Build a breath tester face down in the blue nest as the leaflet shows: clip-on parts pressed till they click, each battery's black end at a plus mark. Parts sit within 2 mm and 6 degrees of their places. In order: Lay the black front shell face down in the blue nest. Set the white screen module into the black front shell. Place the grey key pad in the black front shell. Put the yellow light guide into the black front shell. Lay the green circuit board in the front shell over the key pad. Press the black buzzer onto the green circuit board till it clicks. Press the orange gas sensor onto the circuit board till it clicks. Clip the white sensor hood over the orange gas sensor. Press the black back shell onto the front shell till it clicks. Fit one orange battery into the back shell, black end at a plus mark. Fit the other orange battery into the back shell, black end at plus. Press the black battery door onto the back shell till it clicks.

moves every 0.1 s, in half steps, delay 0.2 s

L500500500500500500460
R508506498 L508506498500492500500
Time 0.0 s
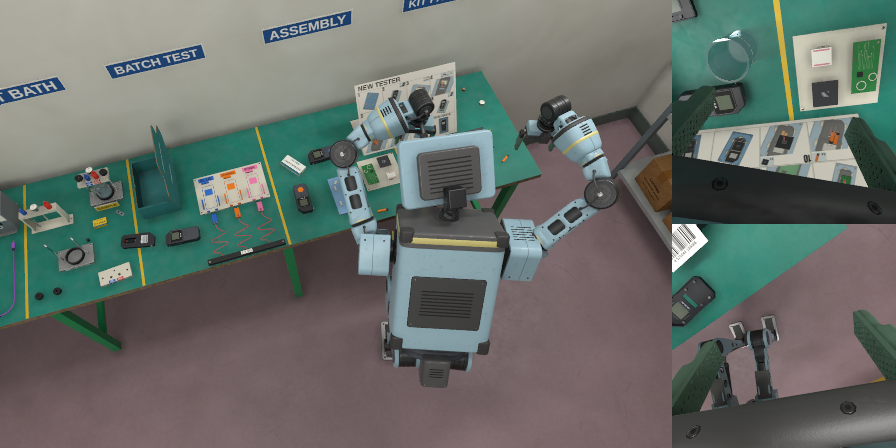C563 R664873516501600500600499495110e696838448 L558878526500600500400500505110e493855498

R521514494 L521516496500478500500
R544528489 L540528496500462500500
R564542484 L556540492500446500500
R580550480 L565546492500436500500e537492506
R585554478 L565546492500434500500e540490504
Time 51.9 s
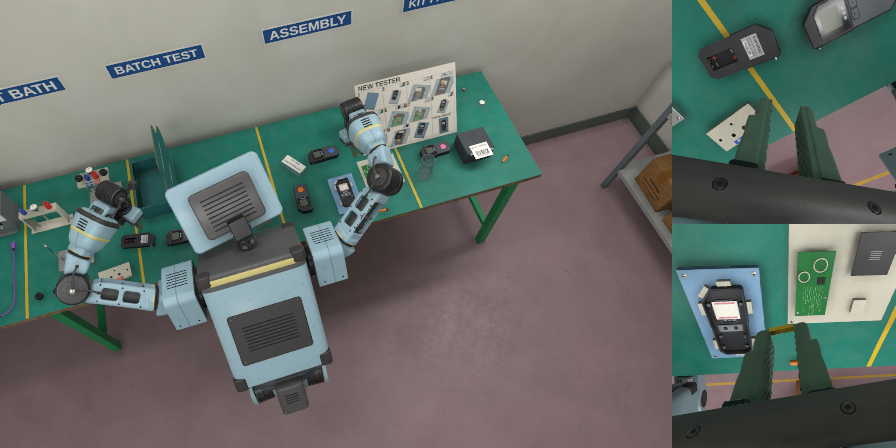C563 R506900528513596477586500551019e527850468 L311885442500600500589500454021e285860377

B500506500
hold
hold
hold
R495514480500504500500
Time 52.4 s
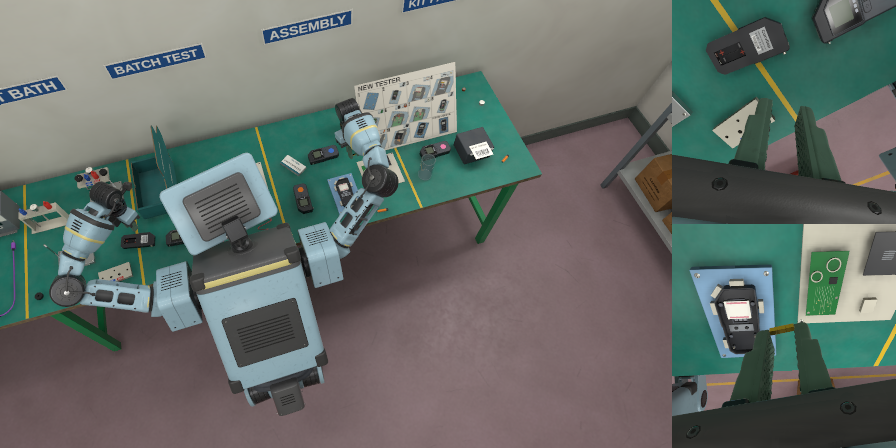C563 R503900527513596477586500551019e523850467 L308885441500600500589500454021e281860376

R487530460500510500500
R481544440500516500500
R478554428500520500500
R475562423498520501500
R475564428498518501500
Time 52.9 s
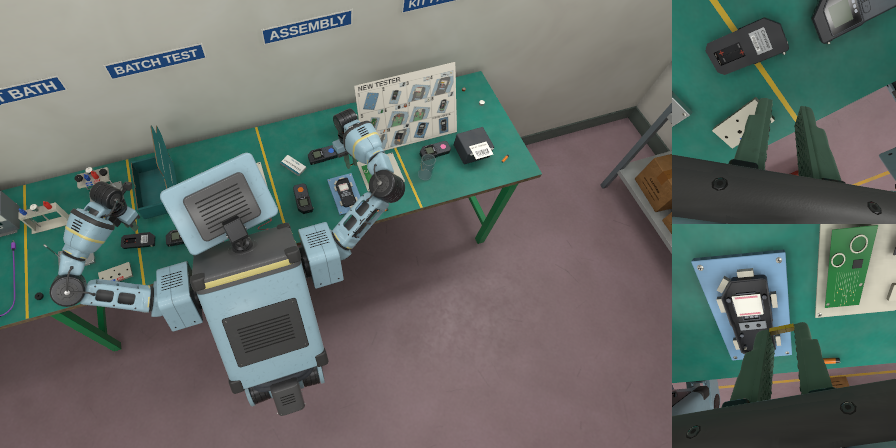C563 R500908517512597477590500543019e529852463 L308885441500600500589500454021e281860376

R482556446500514500500
R491544469500508500500
R496526487
hold
hold
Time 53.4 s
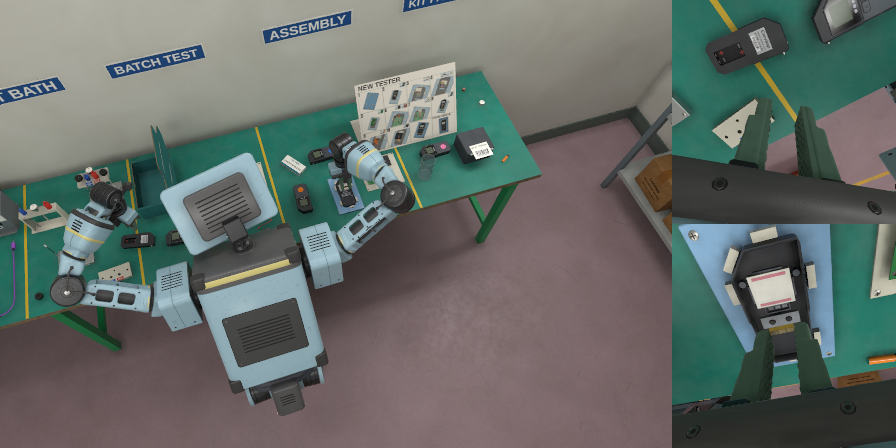C563 R495922503509597476595500532019e538858457 L308885441500600500589500454021e281860376

hold
R500516500500502500500
R500532500
R500534500
R500524500
R500512500
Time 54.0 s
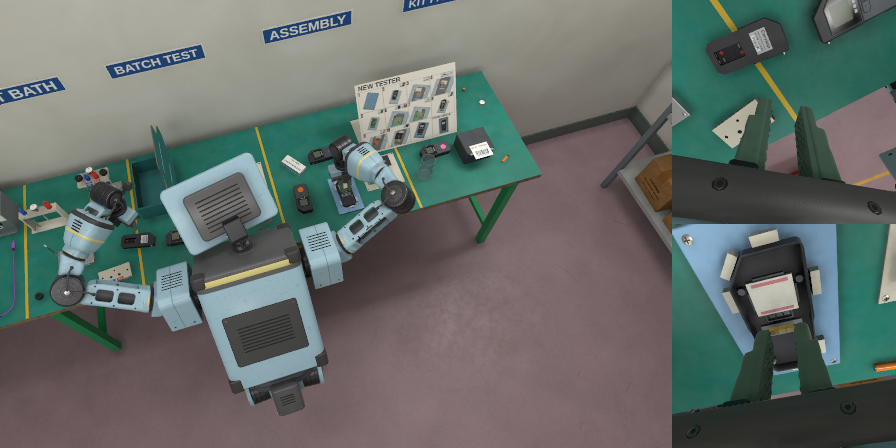C563 R495926502508597475595500531019e538860457 L308885441500600500589500454021e281860376

hold
hold
hold
R497502499
hold
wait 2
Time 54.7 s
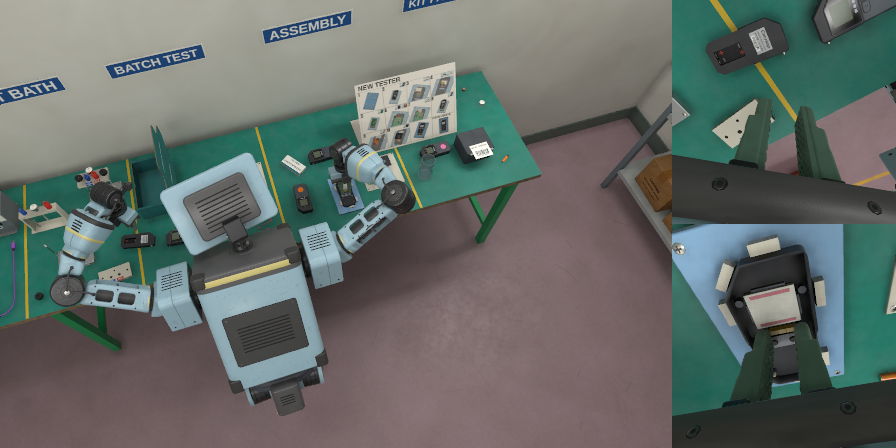C563 R494929502508597475595500531019e539861458 L308885441500600500589500454021e281860376

R500500500500500500506
hold
hold
hold
hold
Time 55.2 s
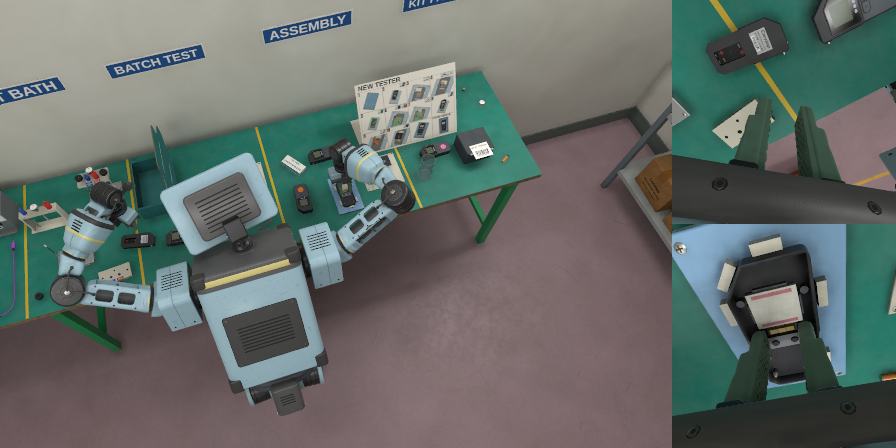C563 R494929502508597475595500531025e539861458 L308885441500600500589500454021e281860376

hold
R501496502
R501482502
R507462505501500502537
R523450520506500504500
